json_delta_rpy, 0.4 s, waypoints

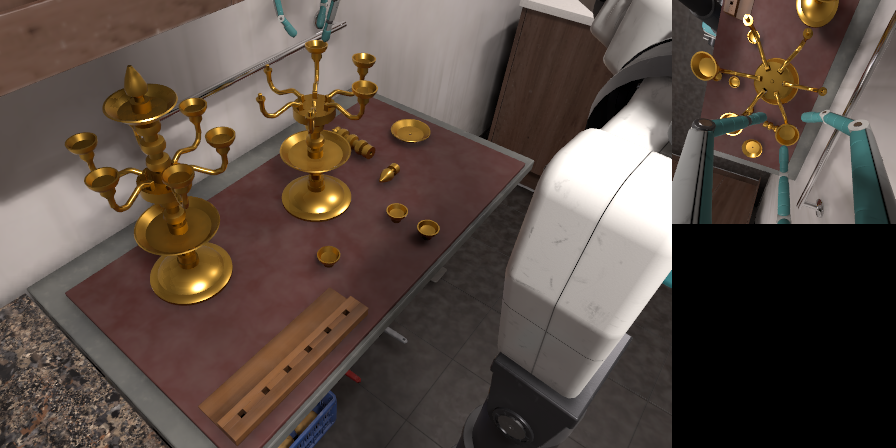R 675 -281 375, -3 3 -100, 99 -10 -4, 60, tips 0 -36 199, 31 19 199, -32 18 199. Base. Camera -21 363 791, 50 -51 -70, -71 -70 1

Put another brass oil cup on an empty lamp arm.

{"arm": {"position": {"x": -111.0, "y": 75.2, "z": 4.0}, "rotation": {"roll": -1.3, "pitch": -0.2, "yaw": 16.2}, "grip": 0.35, "thumb": {"thumb_x": 0.0, "thumb_y": 0.5, "thumb_z": 0.0}, "index": {"index_x": 0.3, "index_y": 0.1, "index_z": 0.0}, "middle": {"middle_x": -0.5, "middle_y": 0.9, "middle_z": 0.0}}, "base": {"forward": 0.1, "left": 0.0, "turn_left": 0.0}}
